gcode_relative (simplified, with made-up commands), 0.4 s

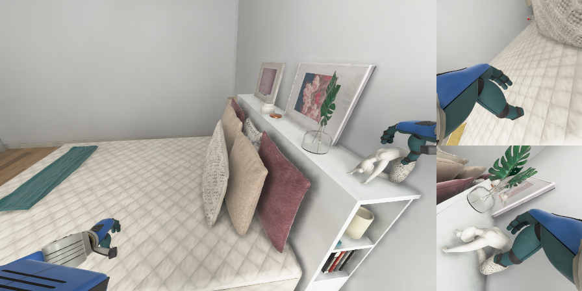R 726 -338 608, 39 -13 -91, 90 29 34, 67, tips 15 6 124, 21 87 126, 4 87 125. L 328 501 283, 14 10 -99, -81 -56 -17, 60, tips 15 -9 124, 22 -84 125, 4 -84 125. Base. Head 20 29. Camera 138 31 858, 82 30 -48, 34 -94 0

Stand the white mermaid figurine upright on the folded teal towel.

T1 G91 G1 X-0.2 Y0.3 Z-2.8 A-0.2 B0.0 C0.0 S60.6
T1 M100 (thumb) 0.0 5.7 0.0
T1 M100 (index) 0.1 -4.4 0.3
T1 M100 (middle) 0.0 -4.8 0.0
T2 G91 G1 X0.0 Y0.0 Z0.0 A0.0 B0.0 C0.0 S60.3
